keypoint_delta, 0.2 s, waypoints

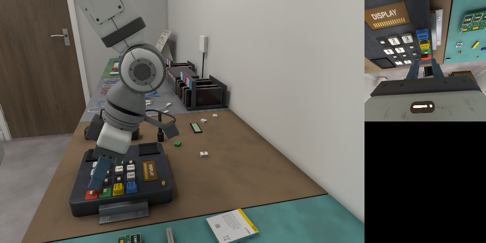R -160 268 356, -44 90 -6, 14 0 -99, 32. Base. Camera 339, 0 40 92, 100 0 0

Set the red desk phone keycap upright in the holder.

R523519503454470493454470493 B500500500
